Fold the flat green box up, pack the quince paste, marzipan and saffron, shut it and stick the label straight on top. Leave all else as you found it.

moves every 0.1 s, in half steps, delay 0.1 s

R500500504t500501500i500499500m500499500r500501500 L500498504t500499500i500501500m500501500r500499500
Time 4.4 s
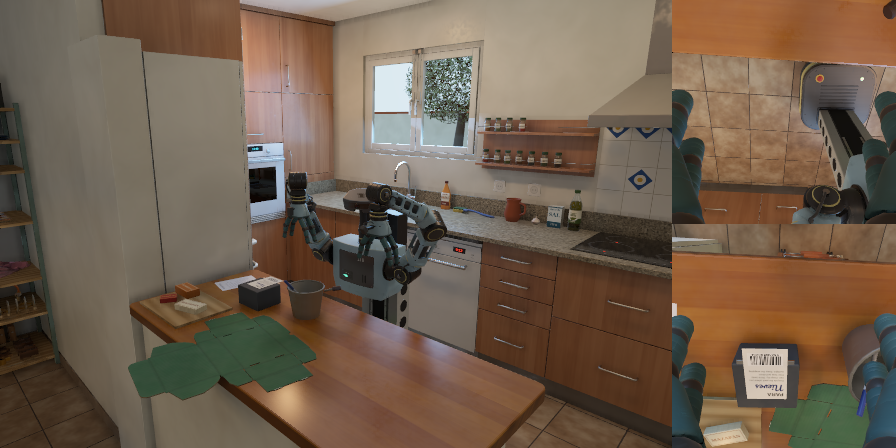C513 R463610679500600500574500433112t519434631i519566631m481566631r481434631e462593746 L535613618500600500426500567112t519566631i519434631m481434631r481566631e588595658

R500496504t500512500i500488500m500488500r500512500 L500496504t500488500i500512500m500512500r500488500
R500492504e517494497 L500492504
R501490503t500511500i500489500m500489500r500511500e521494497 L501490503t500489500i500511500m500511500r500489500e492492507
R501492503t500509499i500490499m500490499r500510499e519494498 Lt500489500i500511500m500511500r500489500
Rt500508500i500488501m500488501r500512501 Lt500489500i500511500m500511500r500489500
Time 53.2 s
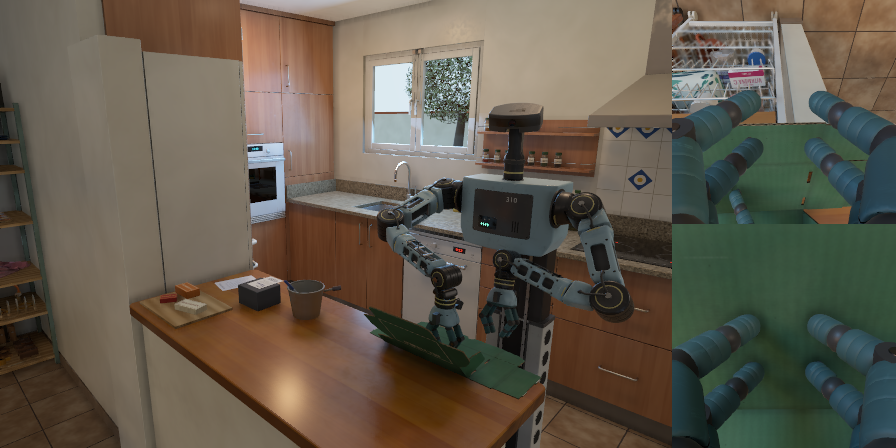C513 R578664557500600500570500428029t519477631i519523631m481523631r481476631e545586622 L624659573486597478570494429030t519523631i519477631m481477631r481523631e679615526

hold
Rt500499500 L506528507498502510500
L508554511493502521500
Ri500501501r500500501 L511570510490504526500
L506566505487504527500
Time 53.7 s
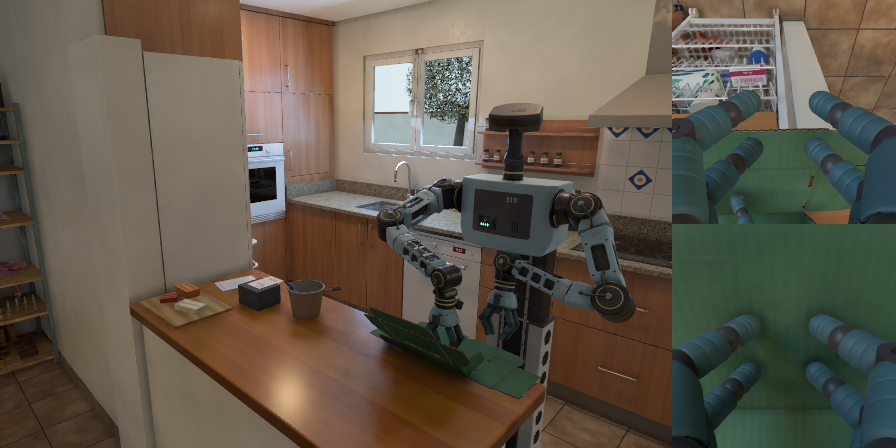C513 R578664557500600500570500428030t519477631i519524631m481523631r481475631e545586622 L625664574481595476570496429030t519523631i519477631m481477631r481523631e682616527

Rr500501501 L498562495486504525500
L486558487485502524500
L481558480483500523500
Rt499499501r500502501 L480548477481500522500
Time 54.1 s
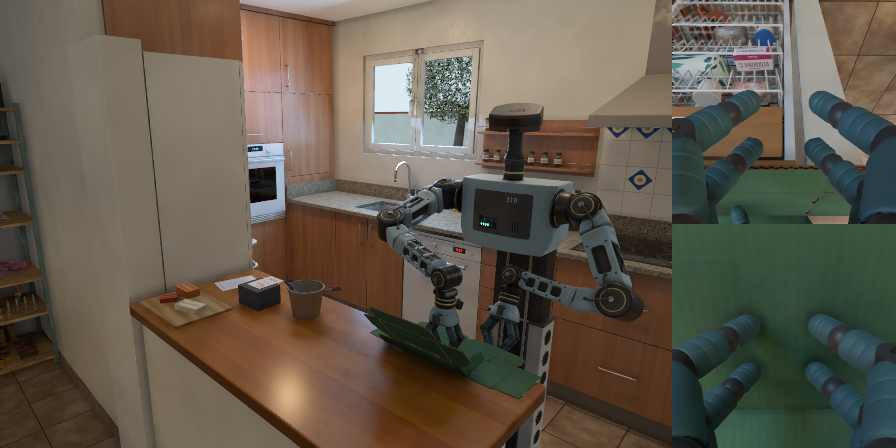C513 R578664557500600500569500428030t519477631i519524631m481523631r481475631e545586622 L624673573468590469570500428030t519523631i519477631m481477631r481523631e685617528

Rm500500501 L484512482486500516500
Ri500501501 L488468488
Rr500503501 L489434490e492486485
Rr500503500 L489420490e487484481
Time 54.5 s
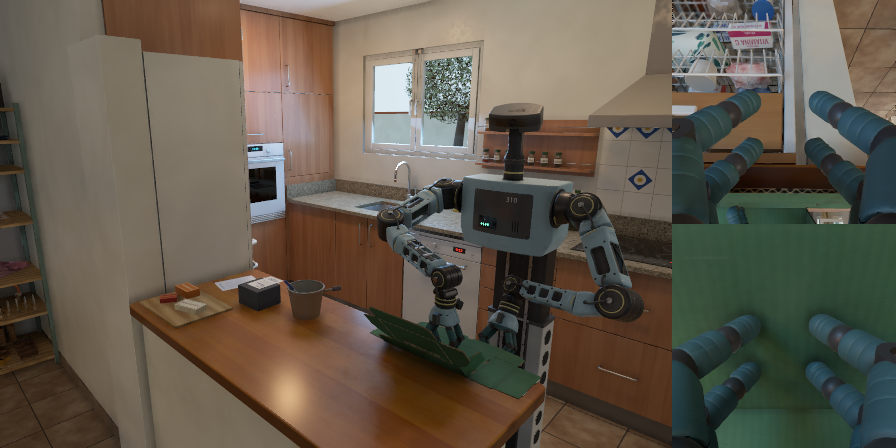C513 R578664557500600500569500428030t518477631i519524631m481523631r481475632e545586622 L621674570461584463570500428030t519523631i519477631m481477631r481523631e685617528

L480420482
L469426472501500498500
Rt500498500i500500501r500504499 L459434461505500494500m500499500
L453444454510500487500
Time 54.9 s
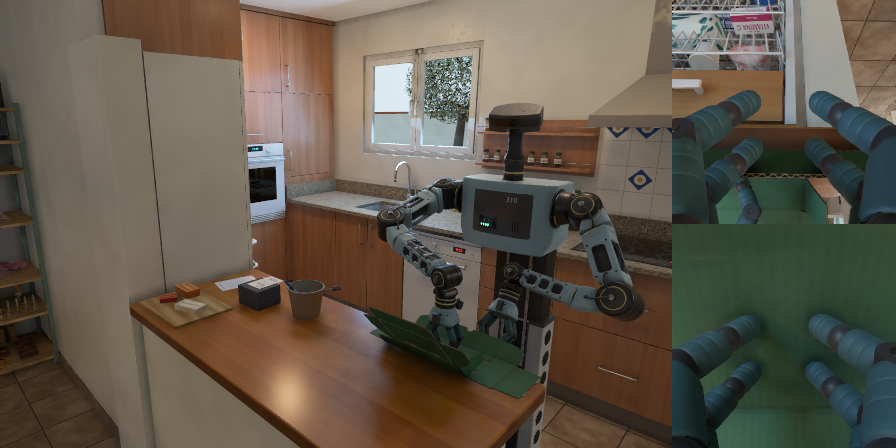C513 R578664557500600500569500428030t518477631i519524631m481523631r481475632e545586622 L619664568461584463570500428030t519523631i519477631m481477631r481523631e683615525

L445456448517500482500
Ri500501500r500504500 L443470447523500475500
Ri500501500m500501500 L446482450526500472500
Rr500501500 L452492456525500474500r500500499
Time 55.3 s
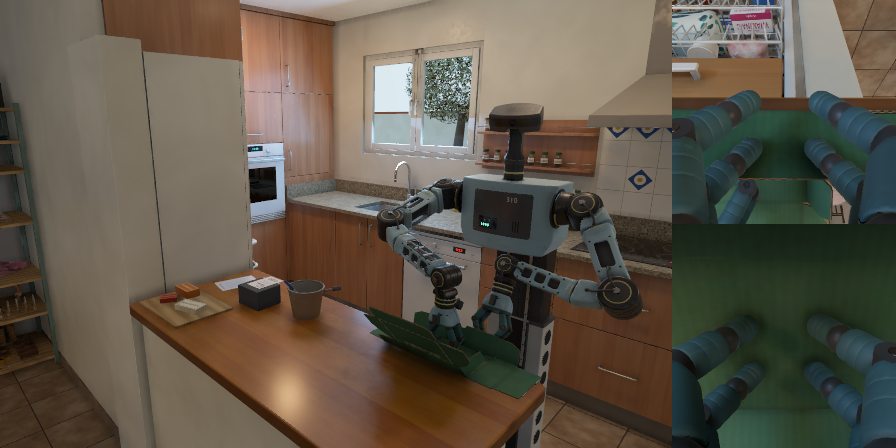C513 R578664557500600499569499428030t518476631i519523631m481523631r481479631e545586622 L611657560471591471569499428030t519523631i519477631m481476631r481523631e680609521

Rt501499501 L465498471519498482500
L481500484513498491500
Rt501499501r500499500 L502494501513498495500
L523490513518500500500m500500501r500500501
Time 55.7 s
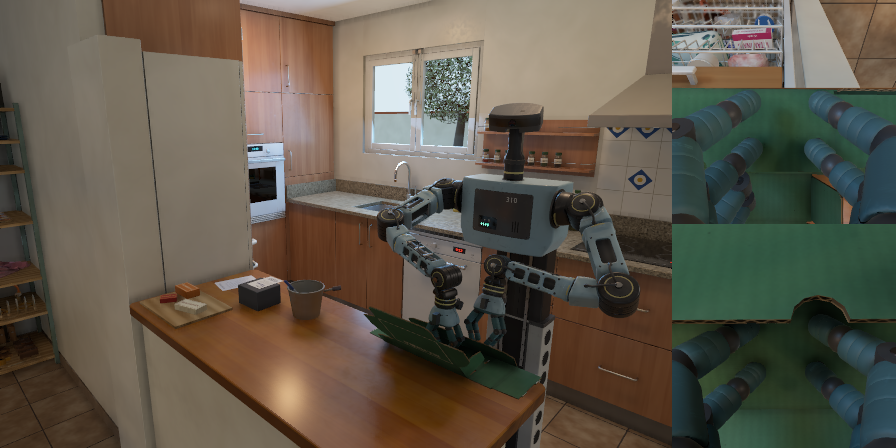C513 R578664557500600500569500428030t518477631i519523631m481523631r481479631e545586622 L607657556480596481569500428030t519523631i519477631m481477631r481523630e678607519

L543490520525500503500
Rr500498501 L559494521531502504500
L569498517538502498500
L574500508544504492500r500502501
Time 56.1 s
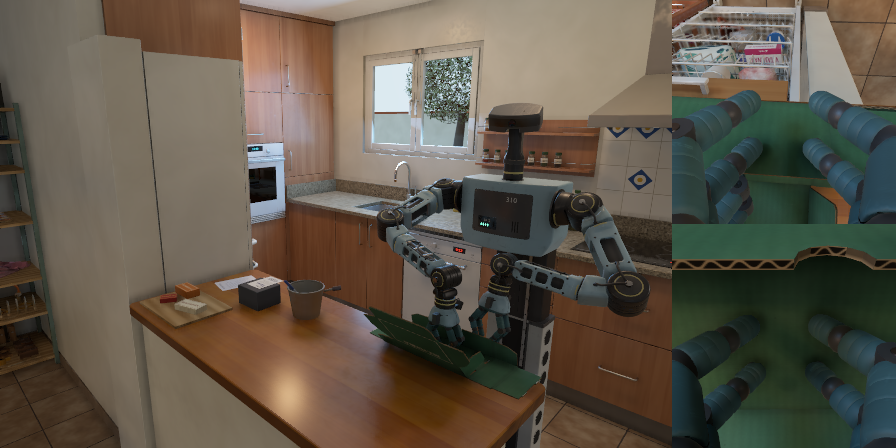C513 R578664557500600500570500428030t519477631i519523631m481523631r481479631e545586622 L612655558479597491569508428030t519523631i519477631m481477632r481522631e685606518

Rr500497501 L572504498544506492500m500501499r500501500
Ri500500501 L569508486544508496500
L571514467540506510500
Rr500496501 L577518448535502521500
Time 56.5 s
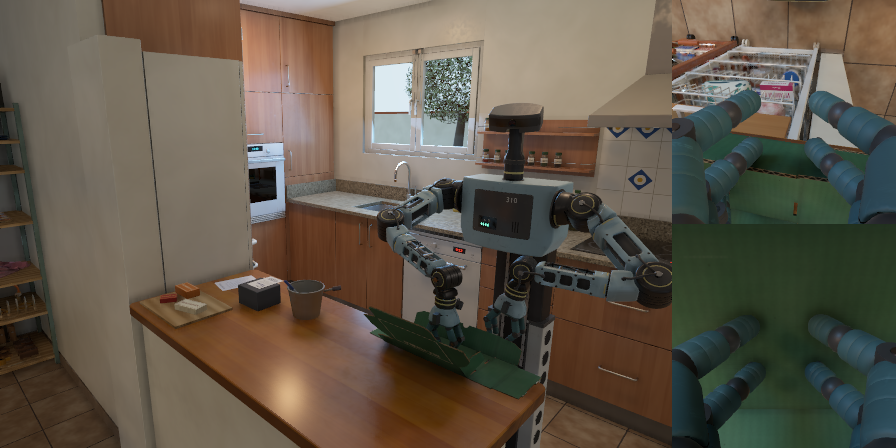C513 R578664557500600500570500428030t519477631i519523631m481523631r481479631e545586622 L623656559482597513567522430030t519523631i519477631m481477631r481523631e700598516

L586520434529500527500
Rr500496501 L587520428524498524500
Rr500496501 L564514444516498518500
Rr500496501 L536508466
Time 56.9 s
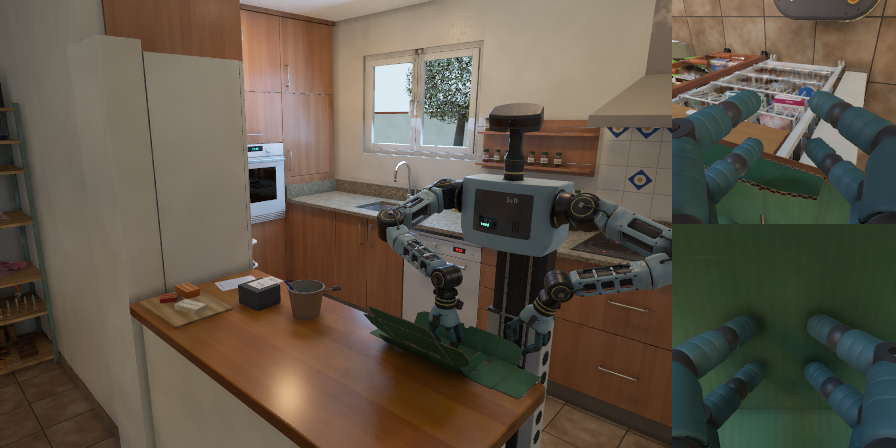C513 R578664557500600500570500428030t519476631i519523631m481522631r481478631e545586622 L637659550470590532562544435030t519523631i519477631m481477631r481523631e722576519

Rt501500501m500502501
Rr500495501
hold
hold
